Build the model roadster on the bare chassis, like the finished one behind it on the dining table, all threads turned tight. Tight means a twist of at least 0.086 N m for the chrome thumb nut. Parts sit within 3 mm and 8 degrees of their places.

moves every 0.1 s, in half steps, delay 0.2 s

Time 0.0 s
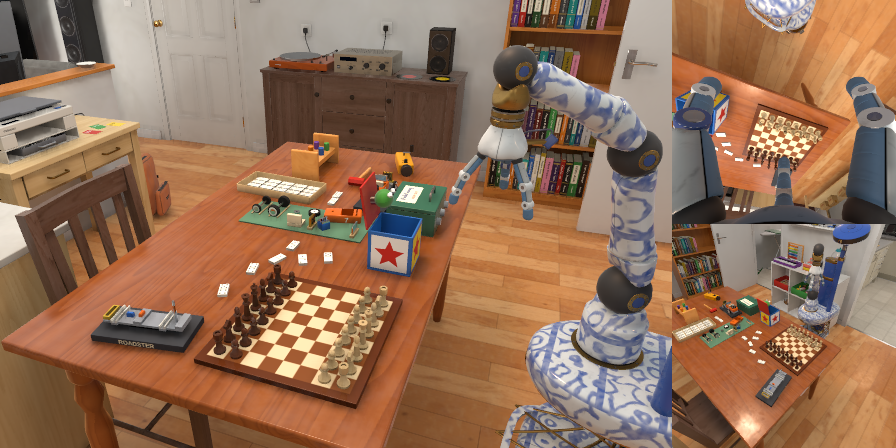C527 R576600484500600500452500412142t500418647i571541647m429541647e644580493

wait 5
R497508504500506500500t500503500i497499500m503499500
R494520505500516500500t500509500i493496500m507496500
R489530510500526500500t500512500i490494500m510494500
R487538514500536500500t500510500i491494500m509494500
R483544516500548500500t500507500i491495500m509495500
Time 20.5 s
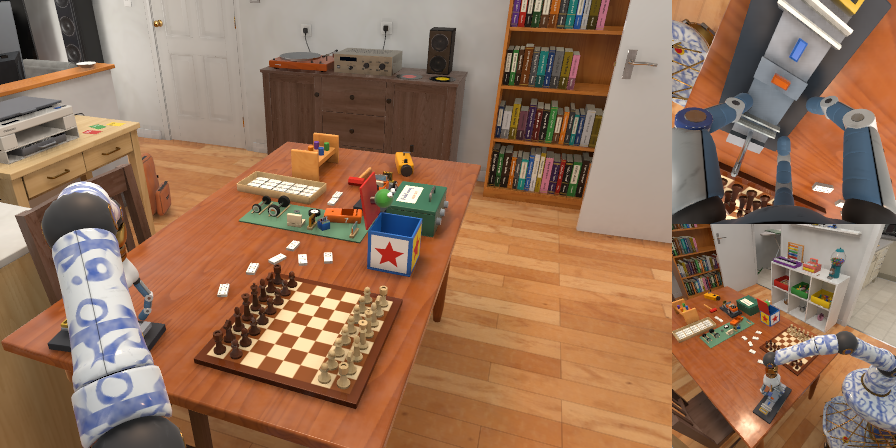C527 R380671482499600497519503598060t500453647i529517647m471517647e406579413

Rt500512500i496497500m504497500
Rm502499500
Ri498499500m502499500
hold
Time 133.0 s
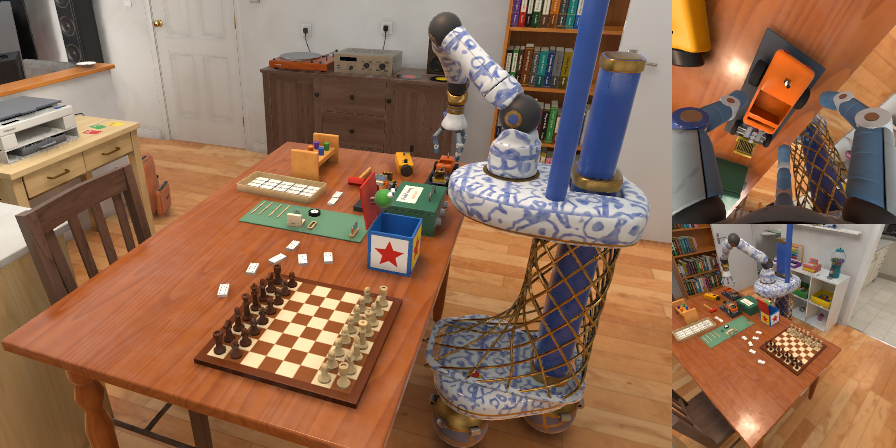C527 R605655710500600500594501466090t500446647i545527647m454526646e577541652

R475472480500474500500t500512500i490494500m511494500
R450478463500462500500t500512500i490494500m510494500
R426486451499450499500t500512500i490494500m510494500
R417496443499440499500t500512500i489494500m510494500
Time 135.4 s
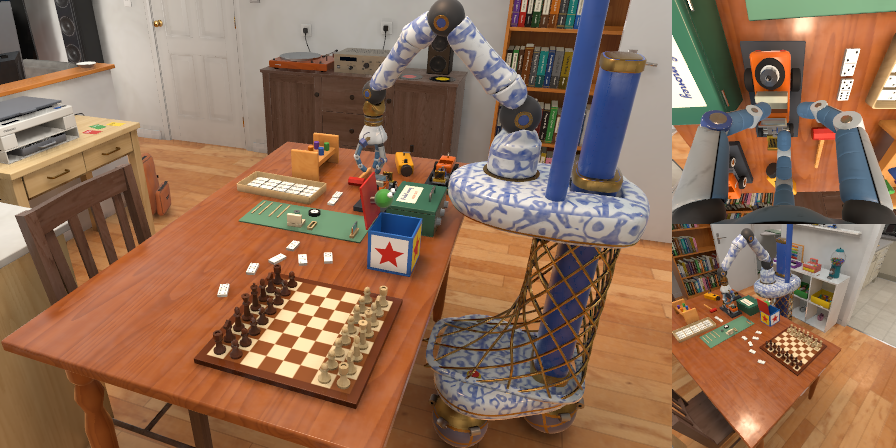C527 R526650654501600501436500576036t500474646i522513647m477513646e570530616

R436500454499434501500
R436500454499434501500
R436500454501434501500
R435500453501434501500
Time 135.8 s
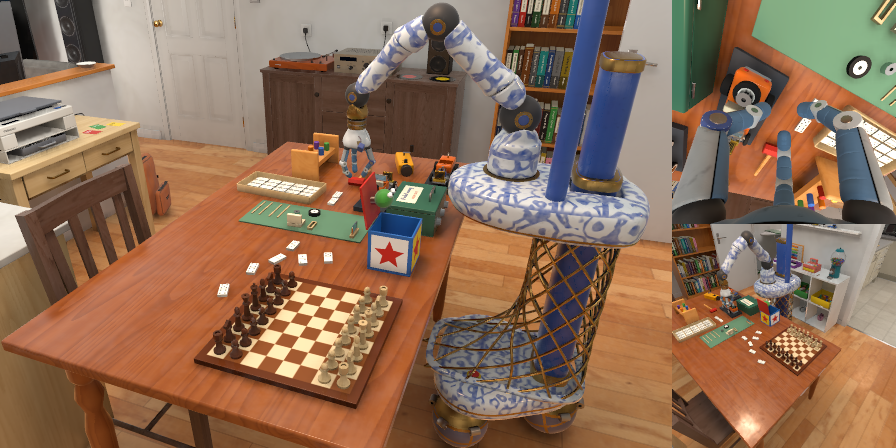C527 R510649643501600501404500529036t500474646i522513647m477513646e565534615

R433500452499434501500
R430500452499434501500e471534490
R427500449501434501500e468540488
R427500446501434501500e467546492
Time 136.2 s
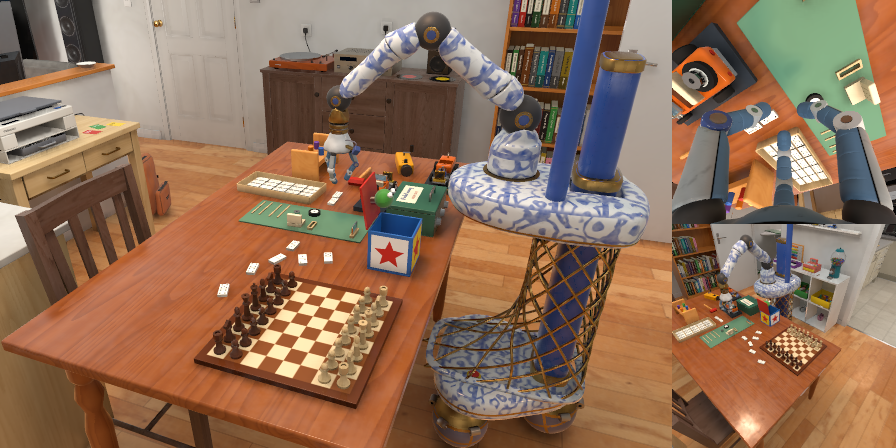C527 R497649634500600501401500484036t500474646i522513647m477513646e561539615

R425500446499434501500
R420502442499434501500
R417514440500436503500
R422530444500438503500
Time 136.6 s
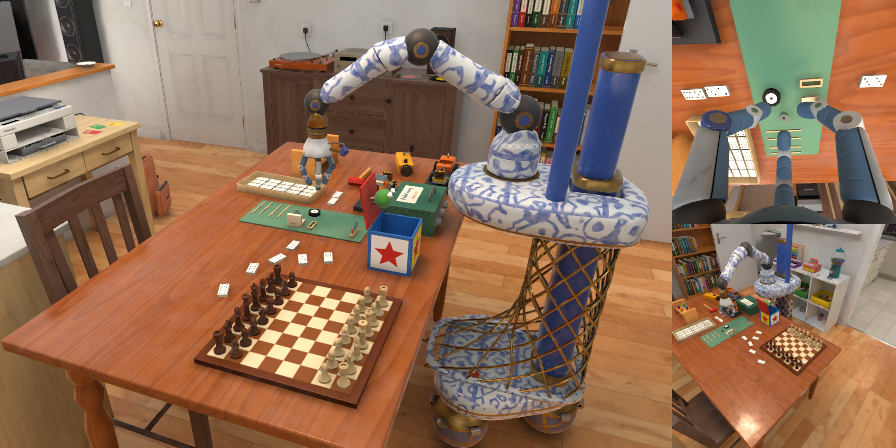C527 R478649621499600501427500432036t500474646i522513647m477513646e551554612

R448550465500446503500
R476566484500460503500
R493556496500478503500
R499538499499490501500
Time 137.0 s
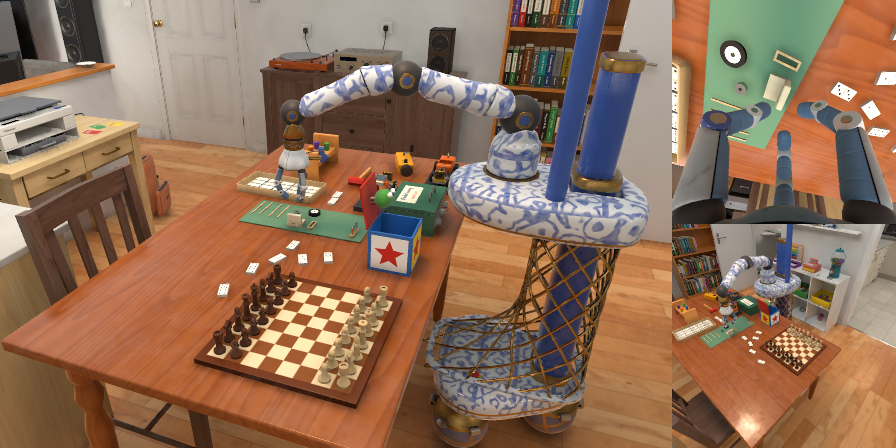C527 R465658611499600500463500407036t500474646i522513647m477513646e543573610

R500520500
R499508501
R500502500
hold
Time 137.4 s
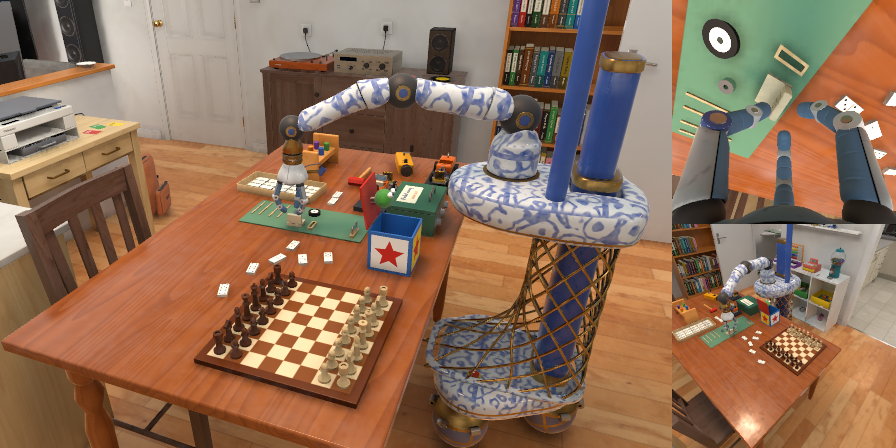C527 R464665611498600500470499405036t500474646i522513647m477513646e543577610

hold
R501506501
R503514503501500499500
R501520501
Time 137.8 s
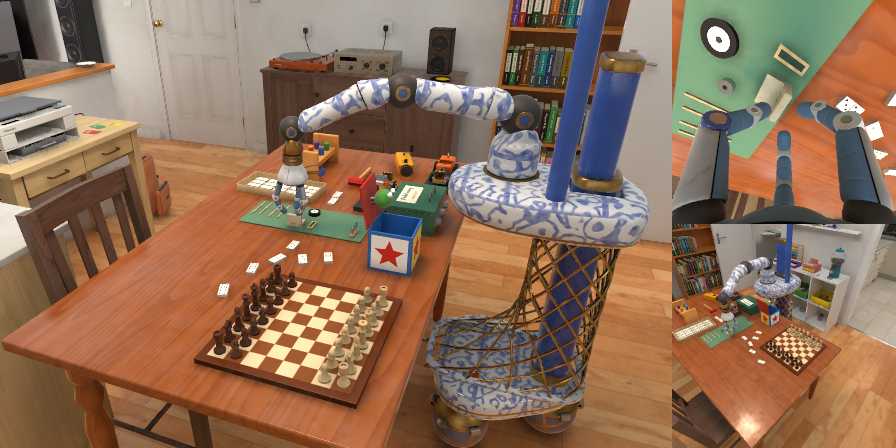C527 R464666611498600500470499405036t500474646i522513647m477513646e543577610

R500522500
R501520501
R501514501
R500506500
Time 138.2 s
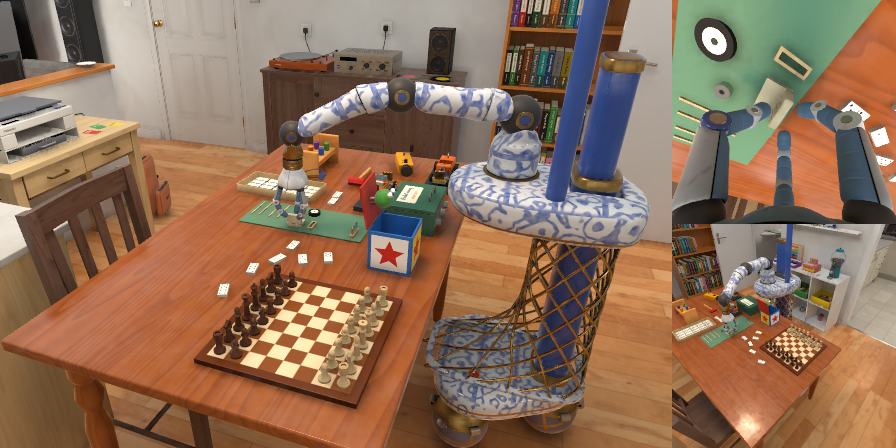C527 R465670611499600500470500405036t500474646i522513647m477513646e542580610

hold
hold
Rt500503500i497498500m502499500
Rt500505500i496497500m504498500
Rt500505500i495497500
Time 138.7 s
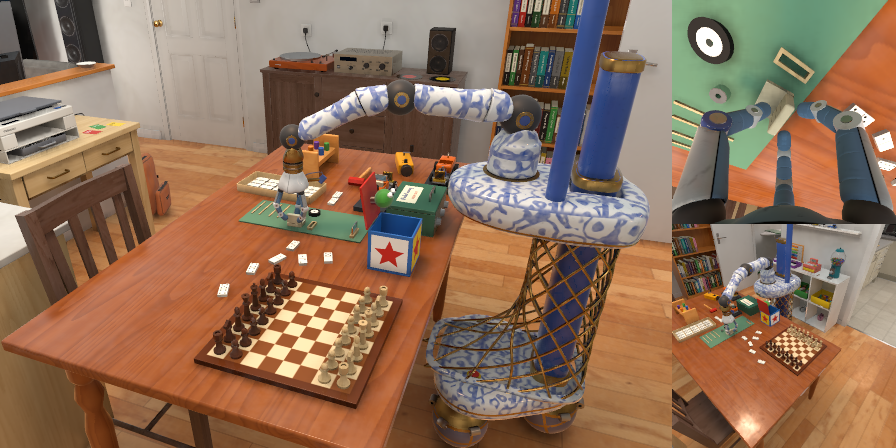C527 R465672611499600500470500405036t500474646i522513647m477513646e542581610

Rt500505500i495497500m504498500
Rt500505500i495497500m504498500
Rt500505500i495497500m504498500
Rt500505500i495497500m504497500
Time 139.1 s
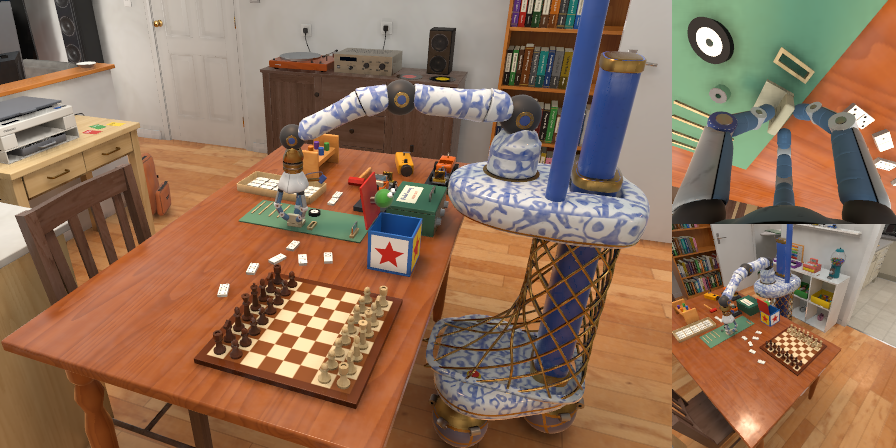C527 R465672611499600500470500405024t500481647i517509647m482511646e542581610

Rt500499500i499500499m504497500
Rt500499499i500500499m504497500
Rm505497499
Rm505497500
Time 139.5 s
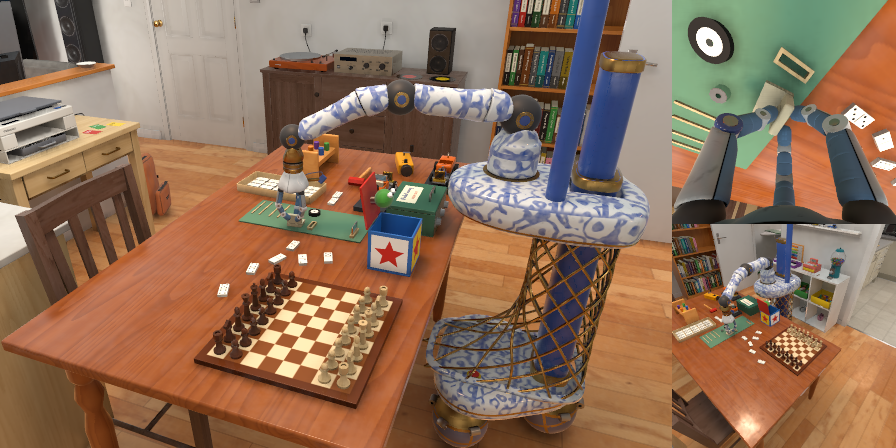C527 R465672611499600500470500405018t500482647i514508647m485509647e542581610

Rm505497500
Rt500503499i497498498m503497498
Rt500509496i490494495m508494494
Rt500513494i485491492m513491491
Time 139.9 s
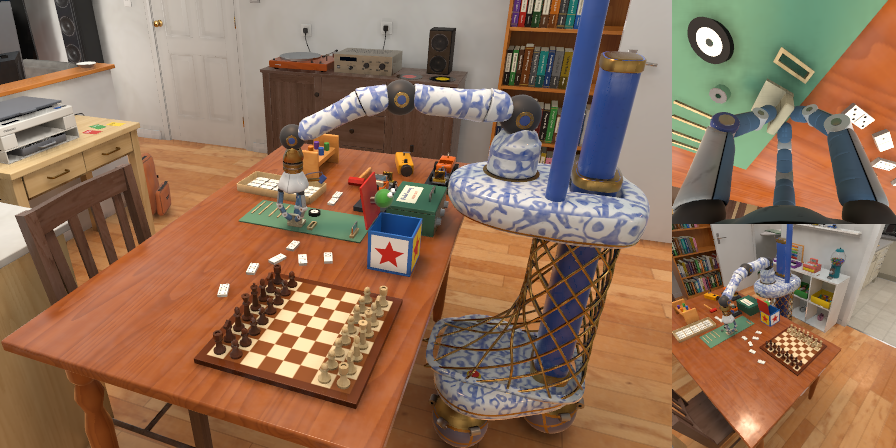C527 R465672611499600500470500405016t500481647i514508646m489507647e542581610

Rt500513494i488492493m512491491
R500498500t500513494i493492495m510490493
R500490500i491492494m511491492
R500476500500502500500
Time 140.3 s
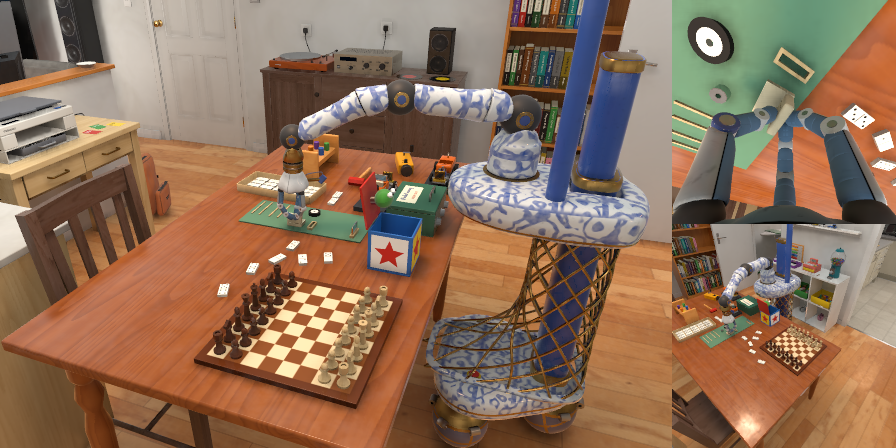C527 R465672611499600500470500405007t500483646i507506644m494506645e542581610

R500458500500504500500
R501440501501510499500
R501418501501522499500
R506402502500532500500
